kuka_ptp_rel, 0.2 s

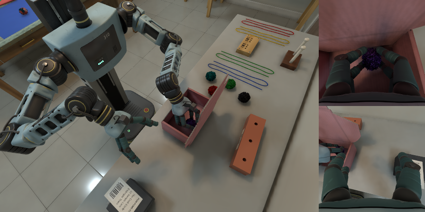R joints 69 65 -47 121 64 -77 128, 550 -237 192, 73 15 -67, 21 -98 0, 112, tips 19 -66 131, 19 66 131, -19 66 131, -19 -66 131. L joints 70 7 -67 78 -146 82 -36, 626 -32 48, 61 -9 -78, -14 -99 0, 18, tips 19 17 131, 19 -18 131, -19 -19 131, -19 19 131. Torso joints 553. Base. Camera 719 -317 688, -35 37 -86, 80 59 -7

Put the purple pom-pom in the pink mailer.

L: PTP_REL {A1 -0.15, A2 0.17, A3 -0.78, A4 -0.22, A5 0.03, A6 -0.81, A7 0.42}
L: GRIP(17.4)
